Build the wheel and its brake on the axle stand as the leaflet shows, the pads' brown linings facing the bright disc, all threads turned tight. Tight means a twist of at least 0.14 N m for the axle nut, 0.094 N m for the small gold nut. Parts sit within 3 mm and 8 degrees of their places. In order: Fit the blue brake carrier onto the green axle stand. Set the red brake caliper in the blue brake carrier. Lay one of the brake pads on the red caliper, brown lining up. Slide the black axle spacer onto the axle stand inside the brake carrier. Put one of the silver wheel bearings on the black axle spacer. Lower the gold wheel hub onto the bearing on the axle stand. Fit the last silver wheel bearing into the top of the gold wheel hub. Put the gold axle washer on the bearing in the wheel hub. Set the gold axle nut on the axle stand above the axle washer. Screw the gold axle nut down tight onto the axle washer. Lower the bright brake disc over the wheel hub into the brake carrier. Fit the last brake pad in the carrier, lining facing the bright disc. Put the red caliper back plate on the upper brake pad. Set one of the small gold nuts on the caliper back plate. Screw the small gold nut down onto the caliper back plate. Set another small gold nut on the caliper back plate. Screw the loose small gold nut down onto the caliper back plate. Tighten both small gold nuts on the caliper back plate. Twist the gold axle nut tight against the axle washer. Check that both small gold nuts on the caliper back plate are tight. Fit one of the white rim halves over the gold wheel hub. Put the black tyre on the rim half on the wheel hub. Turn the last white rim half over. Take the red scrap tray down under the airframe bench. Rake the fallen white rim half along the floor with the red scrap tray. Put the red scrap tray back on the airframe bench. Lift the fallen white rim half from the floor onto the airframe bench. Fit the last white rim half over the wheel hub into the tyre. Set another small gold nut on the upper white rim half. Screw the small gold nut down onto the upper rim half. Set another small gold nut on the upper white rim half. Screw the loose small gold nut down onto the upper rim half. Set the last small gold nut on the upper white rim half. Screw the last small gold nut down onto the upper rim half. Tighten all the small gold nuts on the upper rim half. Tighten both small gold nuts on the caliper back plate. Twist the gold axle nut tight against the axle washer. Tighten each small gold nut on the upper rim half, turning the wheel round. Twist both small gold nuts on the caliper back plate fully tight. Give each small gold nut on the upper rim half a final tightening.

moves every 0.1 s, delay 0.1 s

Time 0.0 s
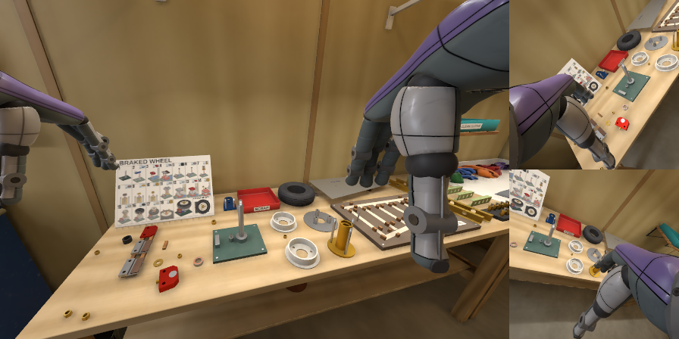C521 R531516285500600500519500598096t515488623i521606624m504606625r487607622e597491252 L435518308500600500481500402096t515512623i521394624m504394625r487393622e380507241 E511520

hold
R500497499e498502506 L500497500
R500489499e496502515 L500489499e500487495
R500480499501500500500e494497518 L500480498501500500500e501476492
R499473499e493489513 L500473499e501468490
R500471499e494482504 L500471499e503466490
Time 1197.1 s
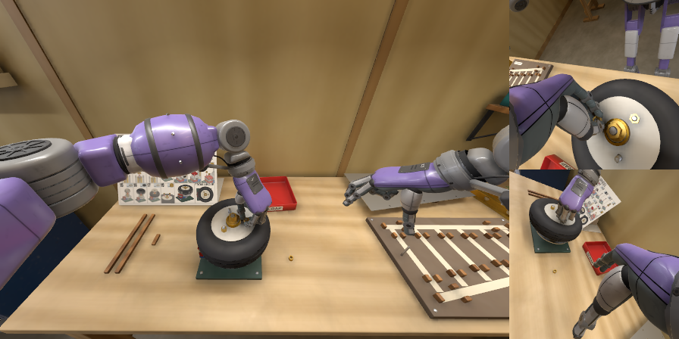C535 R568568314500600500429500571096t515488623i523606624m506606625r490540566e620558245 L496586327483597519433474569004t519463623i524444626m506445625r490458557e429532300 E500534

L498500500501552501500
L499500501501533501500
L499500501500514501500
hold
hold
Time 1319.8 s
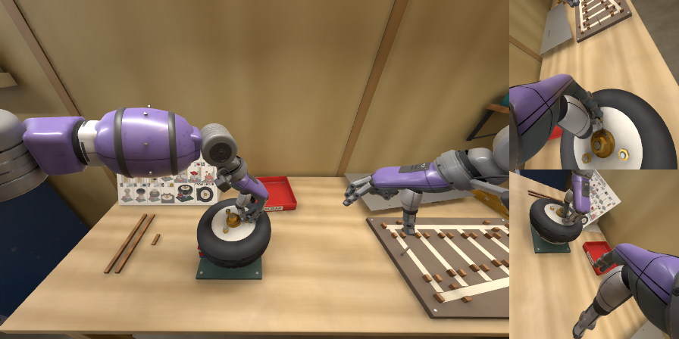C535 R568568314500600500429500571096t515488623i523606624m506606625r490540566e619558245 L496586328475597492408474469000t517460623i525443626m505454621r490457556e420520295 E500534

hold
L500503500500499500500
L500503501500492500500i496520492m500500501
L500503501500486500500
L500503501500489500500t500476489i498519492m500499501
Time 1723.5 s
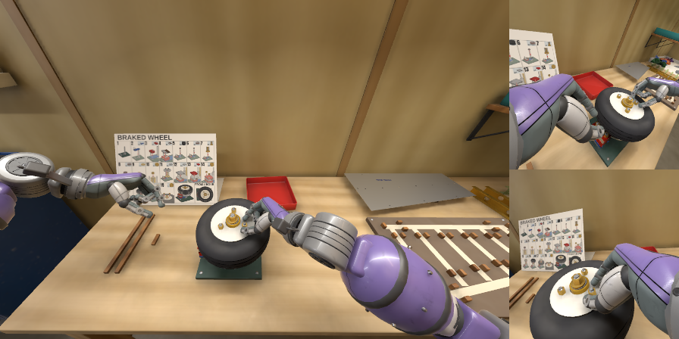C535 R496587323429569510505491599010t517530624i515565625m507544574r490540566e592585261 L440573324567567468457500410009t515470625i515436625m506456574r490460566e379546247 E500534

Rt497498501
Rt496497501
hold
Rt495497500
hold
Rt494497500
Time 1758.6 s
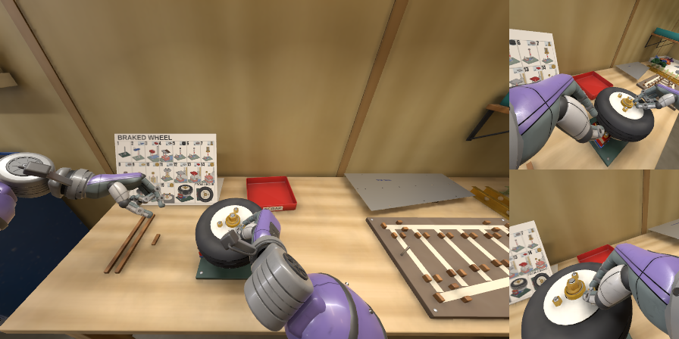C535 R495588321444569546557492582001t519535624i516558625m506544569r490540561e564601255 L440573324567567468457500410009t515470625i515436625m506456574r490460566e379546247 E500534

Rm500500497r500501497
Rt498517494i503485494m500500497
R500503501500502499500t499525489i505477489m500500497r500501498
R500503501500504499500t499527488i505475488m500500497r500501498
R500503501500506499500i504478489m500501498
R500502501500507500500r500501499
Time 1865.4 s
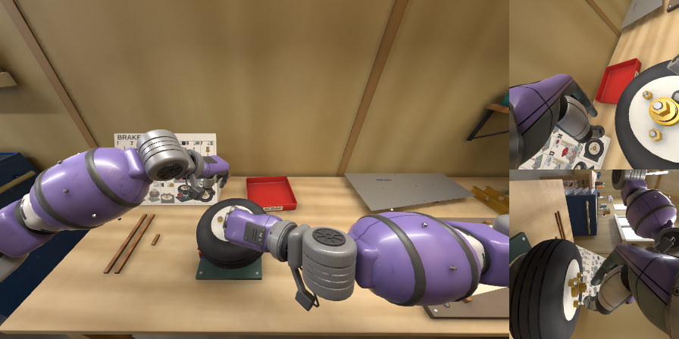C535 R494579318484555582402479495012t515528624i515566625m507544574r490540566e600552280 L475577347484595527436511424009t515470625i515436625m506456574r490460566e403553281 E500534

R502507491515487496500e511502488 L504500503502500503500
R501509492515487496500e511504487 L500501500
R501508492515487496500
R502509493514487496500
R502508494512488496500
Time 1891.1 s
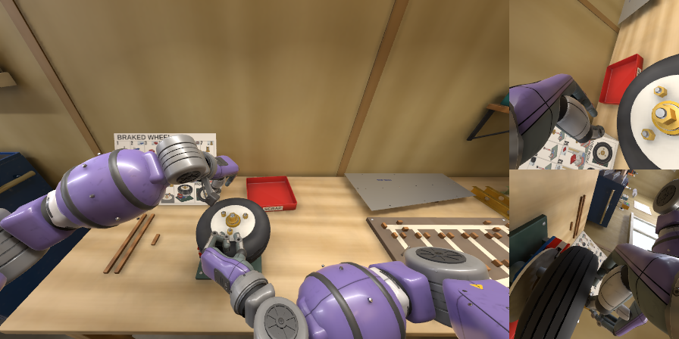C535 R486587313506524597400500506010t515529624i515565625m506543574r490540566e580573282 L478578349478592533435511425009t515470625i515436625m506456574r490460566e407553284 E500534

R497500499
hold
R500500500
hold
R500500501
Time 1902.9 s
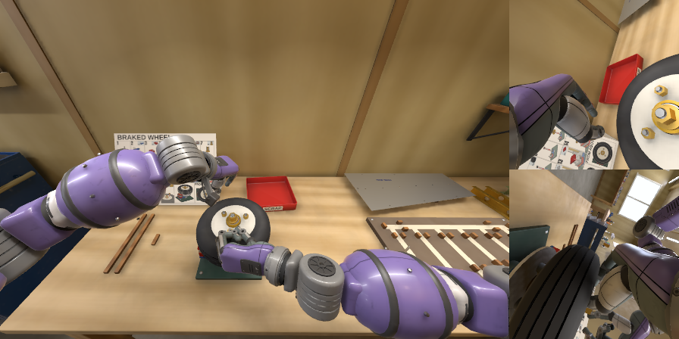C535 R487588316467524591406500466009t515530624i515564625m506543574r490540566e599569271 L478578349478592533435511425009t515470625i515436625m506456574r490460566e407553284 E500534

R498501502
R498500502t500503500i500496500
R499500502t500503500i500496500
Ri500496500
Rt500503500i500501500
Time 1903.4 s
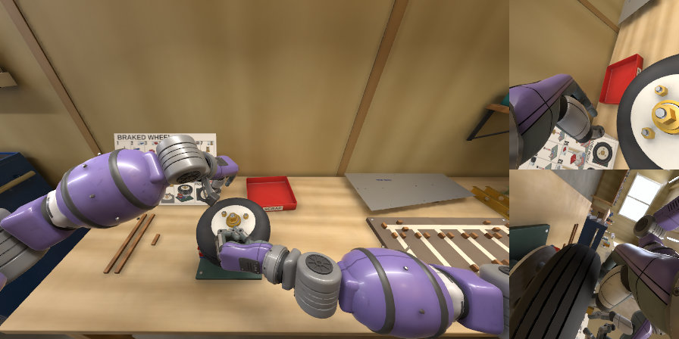C535 R486588317467524591406500466003t515533624i516559626m506543574r490540566e598569272 L478578349478592533435511425009t515470625i515436625m506456574r490460566e407553284 E500534

Rt500503499i501496498
Rt500508497i501490496m500500497r500500497
Rt501512496i502485495
Rm500500497r500500497
R500500500i502487496m500500497r500500497
Rm500500497
Rt501512496m500500497r500500497
Rm500500497r500500497
hold
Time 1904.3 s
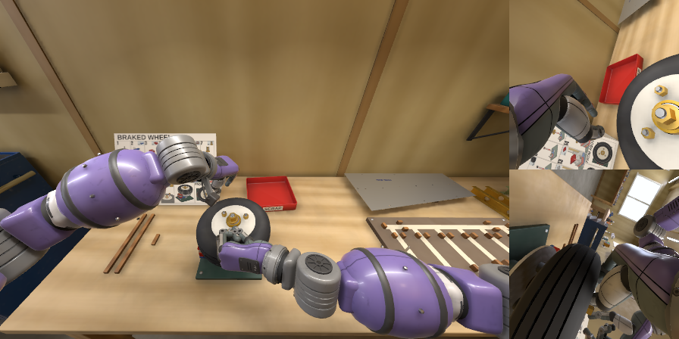C535 R486588317467524591406500466001t515534624i516557625m506544569r490540560e598569272 L478578349478592533435511425009t515470625i515436625m506456574r490460566e407553284 E500534

Rm500500497r500501498
hold
Rt502514495i503486494m500500497r500501498
R500500500500502500500t502517494i503483493r500501499
R500500500500503500500m500501498r500501499
R499500500500506500500r500501499
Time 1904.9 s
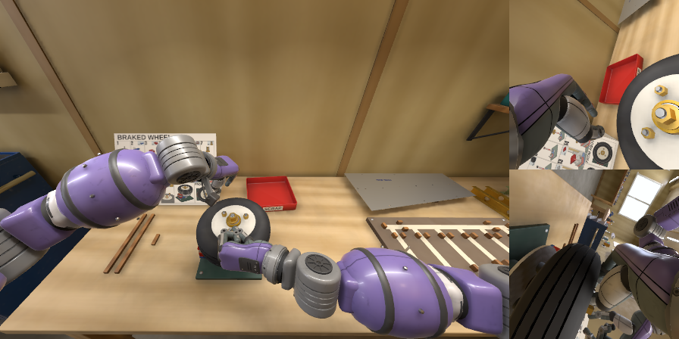C535 R486588317468524592406500467001t516535624i516557625m506544564r490542556e598569272 L478578349478592533435511425009t515470625i515436625m506456574r490460566e407553284 E500534

R498500500500509500500
R498500499500511501500
R498500499500512501500
R498500499500514500500
R498500499500514500500
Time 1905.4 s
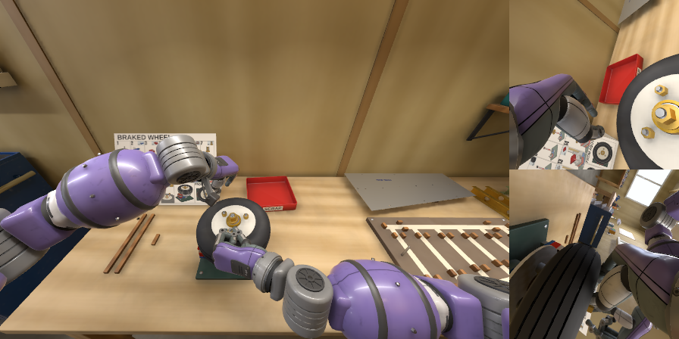C535 R486588317482524595402499482002t515535624i516557625m506545563r490543556e592576271 L478578349478592533435511425009t515470625i515436625m506456574r490460566e407553284 E500534

R498500500500512500500
R499500500500510500500e483511501
R499500499500507500500
R500500499500505500500
R500500499
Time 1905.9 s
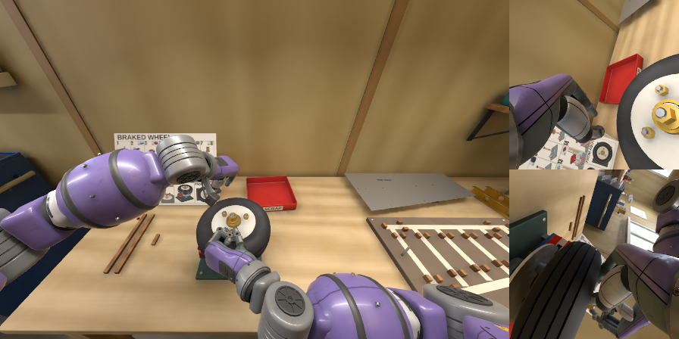C535 R486588317501524597400499501002t515534624i516557625m506545563r490543556e583583271 L478578349478592533435511425009t515470625i515436625m506456574r490460566e407553284 E500534

hold
hold
hold
R500500497500499500500
R500500496500498500500
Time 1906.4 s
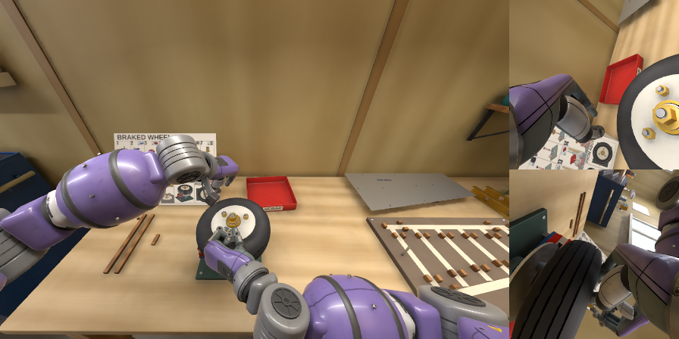C535 R486588317503524597400499504001t515536623i516557625m506545563r490543556e582584270 L478578349478592533435511425009t515470625i515436625m506456574r490460566e407553284 E500534

R500500496500497500500
R500500496500497500500
hold
hold
R500500496
hold
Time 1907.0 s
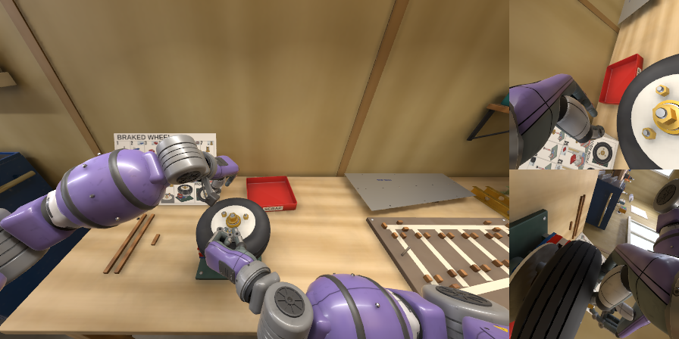C535 R486588317501524597400499501001t515536623i516558625m506545563r490543556e583583270 L478578349478592533435511425009t515470625i515436625m506456574r490460566e407553284 E500534

hold
hold
hold
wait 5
R500500498t502512496i502486495
R500500500t501504499i501495499
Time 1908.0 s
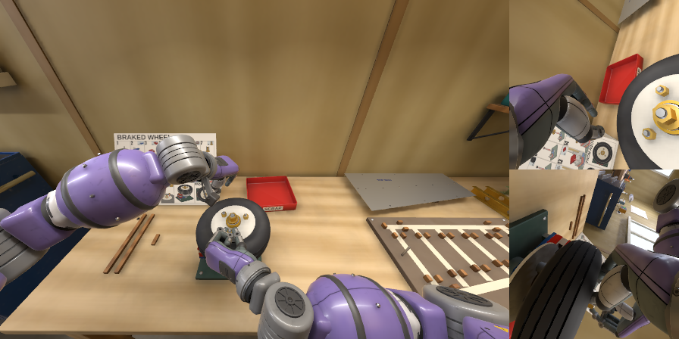C535 R486588317501524597400499501001t515536623i516558625m506545563r490543556e583583270 L478578349478592533435511425009t515470625i515436625m506456574r490460566e407553284 E500534

Rt500499500i500501500
Rt500499500i500501500
Rt500498500i500501500
Rt500498500i500501500
hold
Ri499501499
Rt500501500
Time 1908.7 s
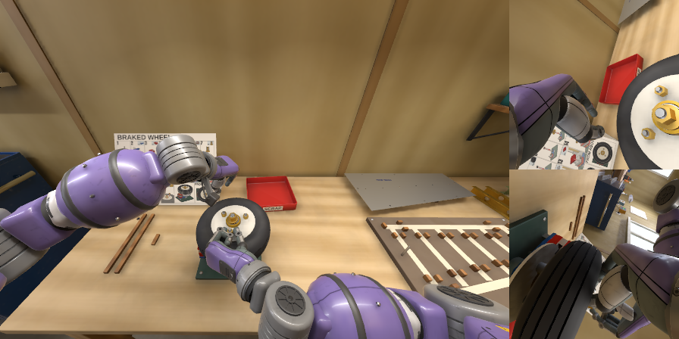C535 R486588317500524597400499500006t515532624i516561626m506545563r490543556e584583271 L478578349478592533435511425009t515470625i515436625m506456574r490460566e407553284 E500534

hold
Ri500501500m500500501r500500501
Rt500499500m500500502r500499503
hold
Rm500500502r500499502
Rt500499500i500501500m500501503r500499504
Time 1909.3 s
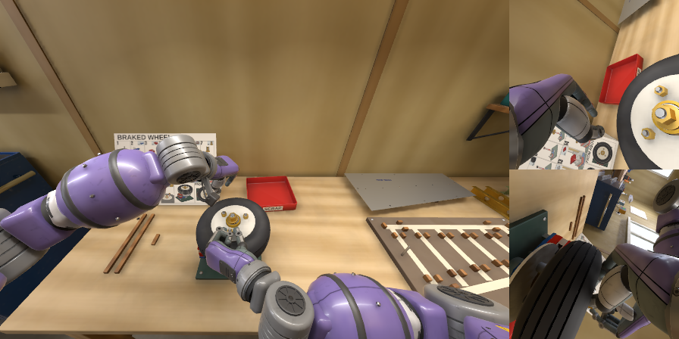C535 R486588317500524597400499500007t515532624i516562625m506545565r490542558e584583270 L478578349478592533435511425009t515470625i515436625m506456574r490460566e407553284 E500534

R500500500500499500500m500499506r500499505
R501499498500495500500m500499504r500499505
R503499497500491500500r500499504
R504499498500485500500m500500502
R504500500500482500500
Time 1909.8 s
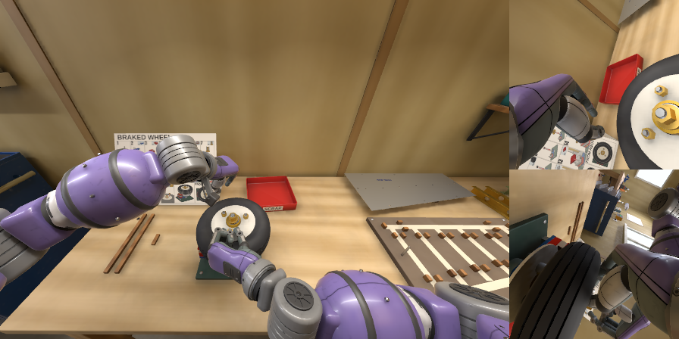C535 R486588316492524597400499492008t515531624i516564625m506544570r490540565e587581270 L478578349478592533435511425009t515470625i515436625m506456574r490460566e407553284 E500534

R504500501500483500500t500499500m500500502
R503500501500487500500m500500502
R501500500500493500500m500500502
R500500500m500500502
hold
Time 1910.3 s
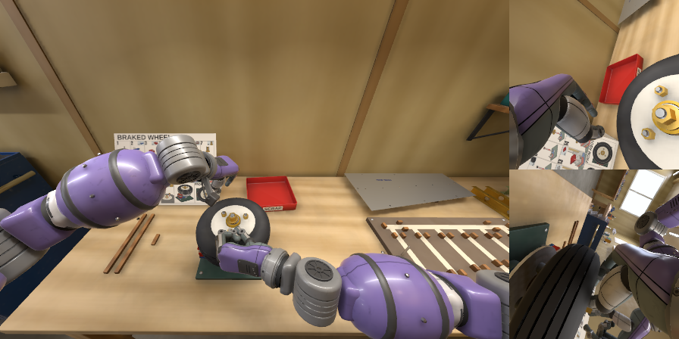C535 R487588316471524593405499470008t515530624i516564625m506544573r490540566e597571270 L478578349478592533435511425009t515470625i515436625m506456574r490460566e407553284 E500534

Rm500500501
Rt500501500i500499500
R499501501t500503501i500496501
hold
Rt500504500i500495500
R500501500t500505500i501493500
Rt500505500i500497500
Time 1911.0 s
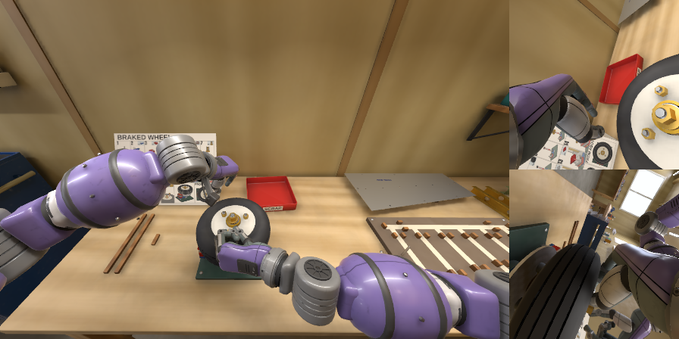C535 R486588317471524593405499470003t515534625i516560626m506544574r490540566e597571271 L478578349478592533435511425009t515470625i515436625m506456574r490460566e407553284 E500534

Rt500504499i501494498
Rt501509496i502489495m500500498r500501498
Rt502514494i503484493m500500497r500500497
Rm500500497r500500497
R500500500m500500497r500500497
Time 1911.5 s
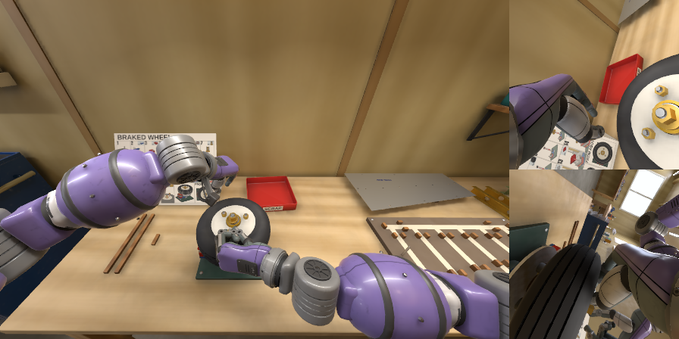C535 R486588317471524593405499470001t515535624i516558625m506544572r490540563e597571270 L478578349478592533435511425009t515470625i515436625m506456574r490460566e407553284 E500534

Rm500500497r500500497
Ri502486495m500500497r500500497
hold
Rm500500497r500501497
hold
hold
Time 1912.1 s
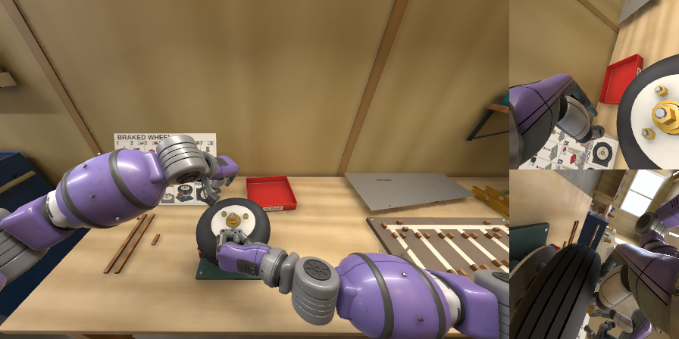C535 R486588317471524593405499470001t515535624i516558625m507544567r490541558e597571271 L478578349478592533435511425009t515470625i515436625m506456574r490460566e407553284 E500534

R500500500500501500500t502518494i503481493m500500497r500501499
R500500499500503500500t503519493i504480492
R499500499500506500500r500501499
R499500499500509500500m500501499r500501499
R498502500499512499500
R498502500499513499500e482515502
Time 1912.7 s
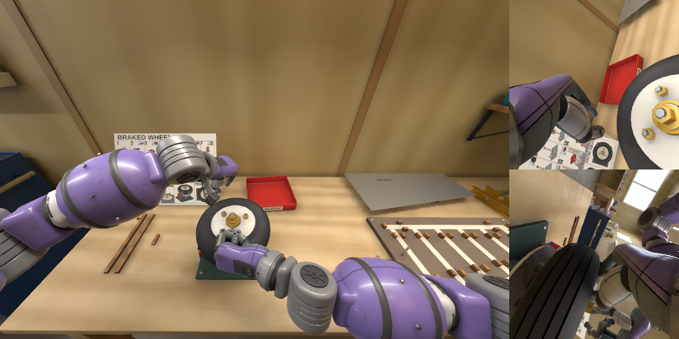C535 R486587317477523595403499477000t516538623i521554625m507544563r490542556e594575270 L478578349478592533435511425009t515470625i515436625m506456574r490460566e407553284 E500534

R498503500500512499500
R499503501500511500500
R500505504499509499500t503508497i498486493
R502505506499507499500t504508497
Ri499487494
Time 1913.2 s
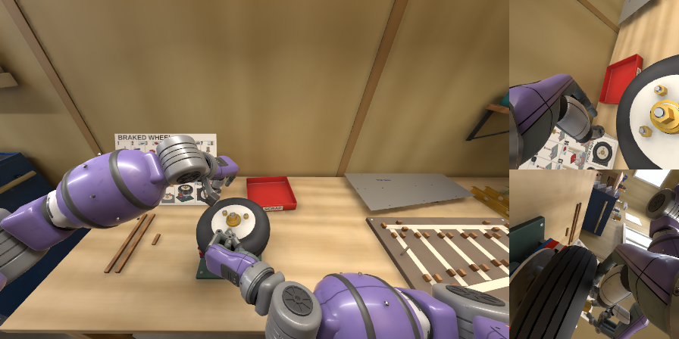C535 R485587315495524597400498495000t513548619i521550624m507545563r490543556e586582271 L478578349478592533435511425009t515470625i515436625m506456574r490460566e407553285 E500534

Rt505506498
hold
Ri500488494
R503502505i501489495
R503501504501501499500i501491496
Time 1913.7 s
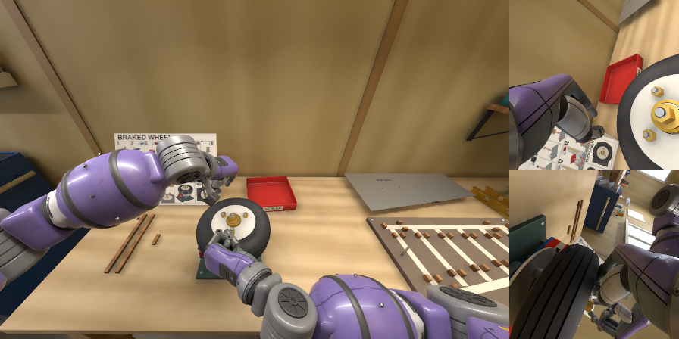C535 R485588316497525597400499498000t510552618i519546622m507545563r490543556e585583270 L478578349478592533435511425009t515470625i515436625m506456574r490460566e407553284 E500534

Rt506502500
hold
Rt504490506i497516506m500498511r500497510
R500500499t504481506i497522507m500499508r500498507
R500500495t504479505i497525507m500499508r500499506
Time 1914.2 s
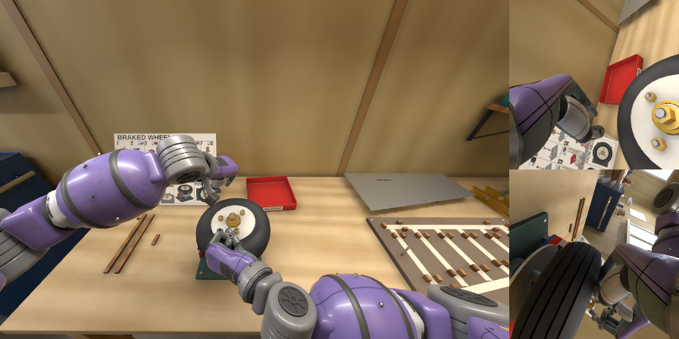C535 R486588317499524597400500499000t510551619i519539619m507544566r490541558e585583270 L478578349478592533435511425009t515470625i515436625m506456574r490460566e407553284 E500534

R500499494t504479504i498522506r500500504
Rt505487502
Rt505491502i500503500r500500502
Rt505492502i499501500
Rt506492503
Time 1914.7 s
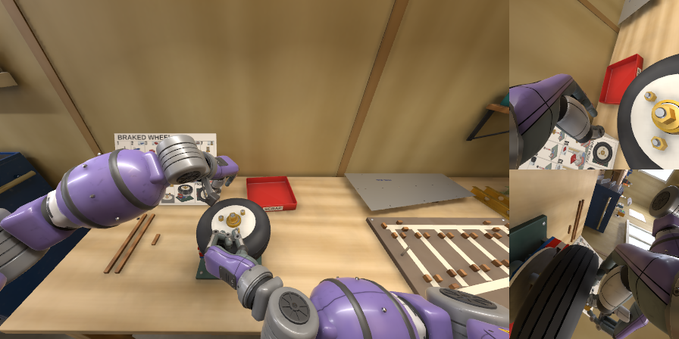C535 R486587315498524597400500498005t512533623i517564626m507543574r490540566e584583270 L478578349478592533435511425009t515470625i515436625m506456574r490460566e407553284 E500534

R502502499t506489503i499502500
R505502495499500500500t507488502
R510502495499498500500t508487502
R514502498499497500500t507493501
R513501501500497500500t500502500
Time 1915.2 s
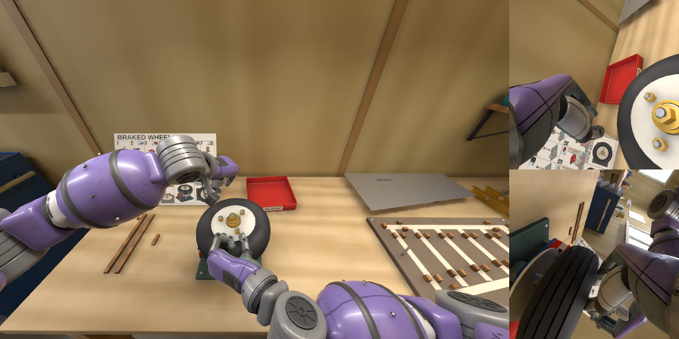C535 R488588313497524597400500497018t518522625i515566626m507543574r490540566e586583268 L478578349478592533435511425009t515470625i515436625m506456574r490460566e407553284 E500534

R508501501t499504500
Rt499503500
Rt499502500
hold
R500500502500499500500t499503499i500496499
R500500505500497500500i500498499
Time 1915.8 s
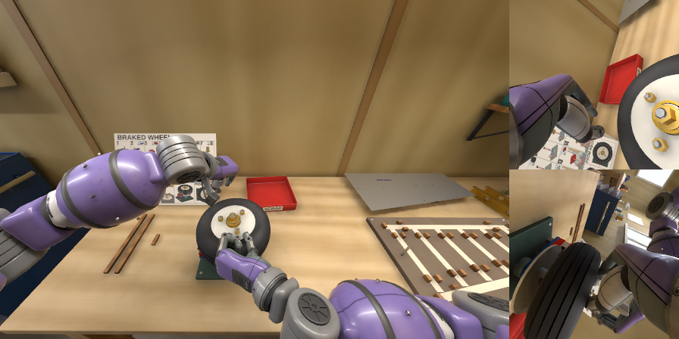C535 R491588313495524597400500495013t516527625i515566626m507543574r490540566e591580267 L478578349478592533435511425009t515470625i515436625m506456574r490460566e407553284 E500534

R500500508500496500500i500499500
R500500508500495500500t500501500
R500500507500496500500
hold
hold
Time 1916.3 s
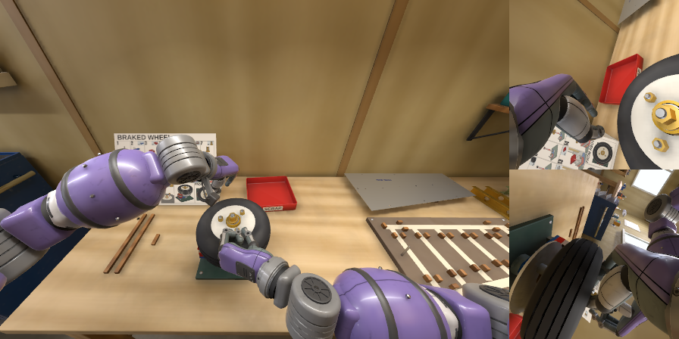C535 R491588317488524596401500488009t515530624i515564626m507543574r490540566e594577268 L478578349478592533435511425009t515470625i515436625m506456574r490460566e407553284 E500534

hold
R500500501t500504500i500494500
R499501502
R499501502t500504500i501494500
Rt500504500i501494500
Rt500502500i501496499
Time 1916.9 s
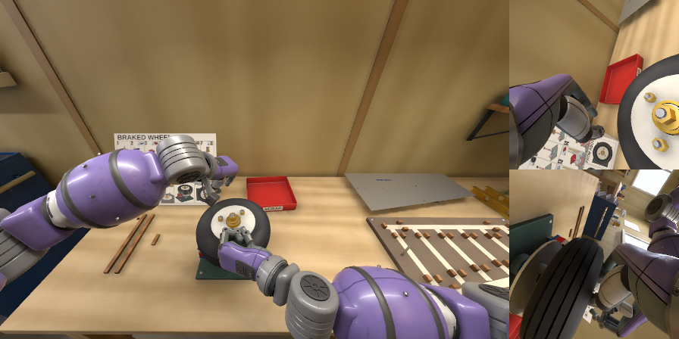C535 R490588317488524596401500488003t515533624i516559626m507543574r490540566e594577268 L478578349478592533435511425009t515470625i515436625m506456574r490460566e407553284 E500534

Rt500506498i501492497m500500499r500500498
Rt501511496i502488495m500500497r500500497
Rt501512496i502487495r500500497
Rt501513496i502487495m500500497r500500497
Rm500500497r500500497
Rm500500497r500500497
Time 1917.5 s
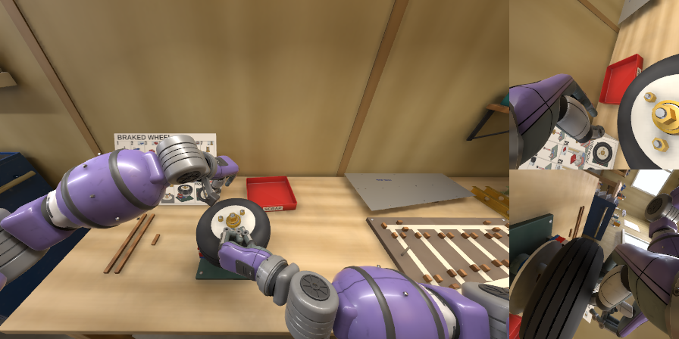C535 R490588317488524596401500488001t515534624i516557625m507543571r490540563e594577268 L478578349478592533435511425009t515470625i515436625m506456574r490460566e407553284 E500534

Rt501508497i501491497m500500497r500500497
Rt501506498i501493498m500500497r500501497
Rm500500497
Rm500501498r500501499
hold
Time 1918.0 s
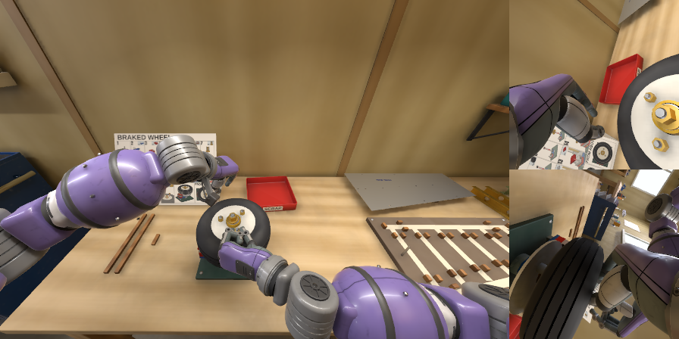C535 R490588317488524596401500488002t515534624i516558626m507544565r490541558e594577269 L478578349478592533435511425009t515470625i515436625m506456574r490460566e407553284 E500534

hold
R500500500500502500500
R499500500500504500500
R499500500500506500500e490508502
R499500500500509500500
R498500500500510500500
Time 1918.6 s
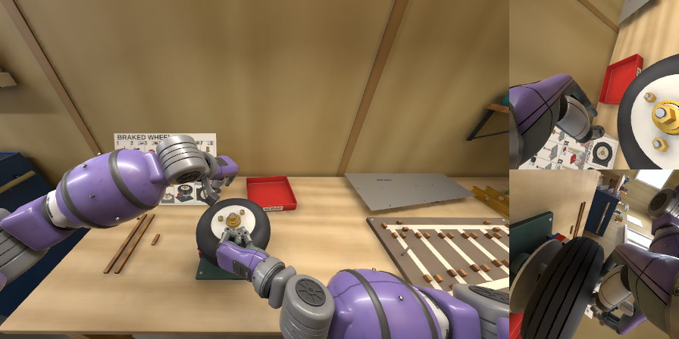C535 R490588317495524597400500494002t515534624i516558626m507544565r490542558e592578269 L478578349478592533435511425009t515470625i515436625m506456574r490460566e407553284 E500534

R498500500500510500500
R499500500500508500500
R499500500500506500500
hold
hold
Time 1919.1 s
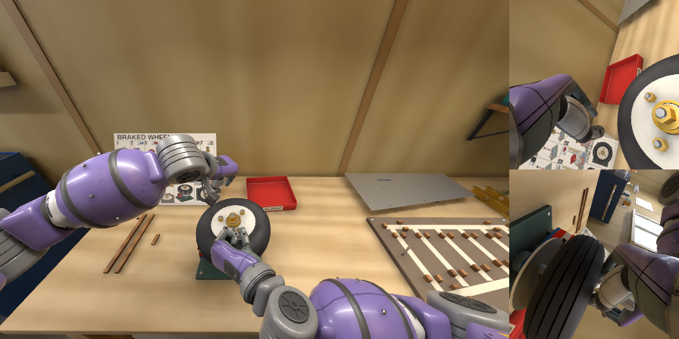C535 R490588317508524597400500508003t515533624i516557626m507545565r490542558e584584269 L478577349478592533435511425009t515470625i515436625m506456574r490460566e407553284 E500534

hold
R500500500500502500500
R500500500500503500500
R500500500500505500500
R499500500500507500500
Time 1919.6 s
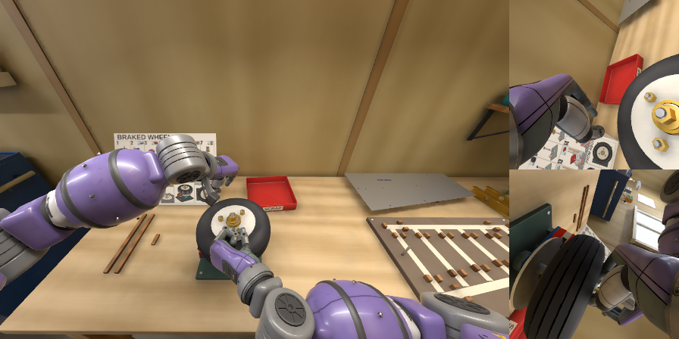C535 R490588317511524596401500511003t515533624i516557626m507545565r490542558e582585269 L478577349478592533435511425009t515470625i515436625m506456574r490460566e407553284 E500534

R499500501500508500500e485507500
R499500500500508500500
R499500500501506500500
R500500500500504500500
R500500500500502500500
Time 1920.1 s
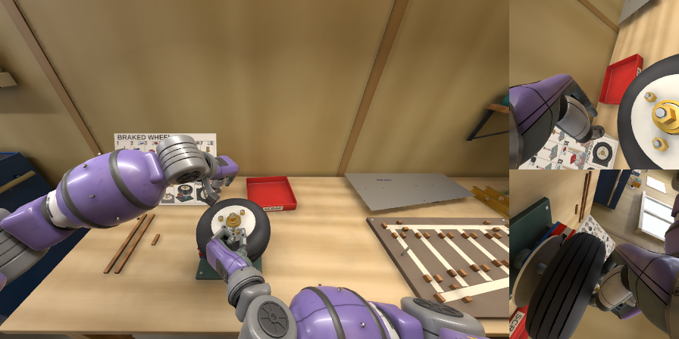C535 R490588317522524595403500523003t515533624i516557626m507545565r490542558e575589268 L478578349478592533435511425009t515470625i515436625m506456574r490460566e407553284 E500534

hold
Rt502509498r500501500
R501500500t502508498i501494498
Rt502510498i501492498
R500500500500502500500t502511497i502490497m500500499r500500499
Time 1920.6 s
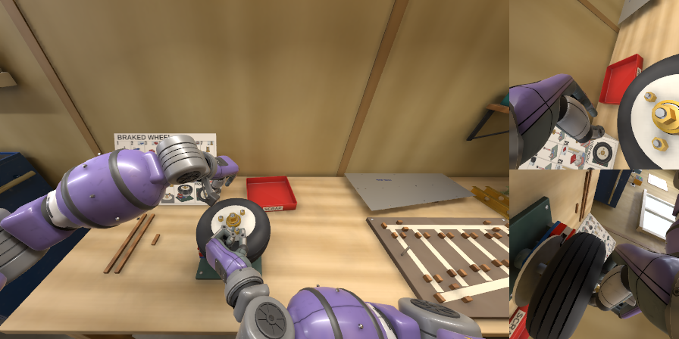C535 R490588317523524594403500524003t515533624i516558626m507545565r490542558e574590268 L478578349478592533435511425009t515470625i515436625m506456574r490460566e407553284 E500534

R500500500500505500500
R499500501500507500500i502489496m500500498
R499500501500509500500r499501499
R499501501500508500500
R500501500500506500500
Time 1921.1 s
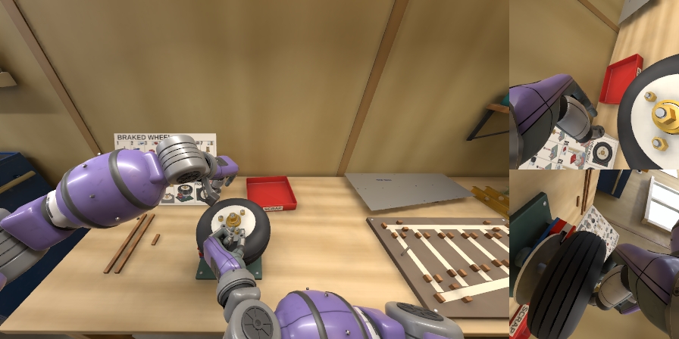C535 R490588317533524591406499534003t516533624i516558626m507545563r490543556e569592267 L478578349478592533435511425009t515470625i515436625m506456574r490460566e407553284 E500534

R500500500t502512496i501488496
Rt503515495i502486495
Rt503517494i503484494
hold
Rt502512496i502488496
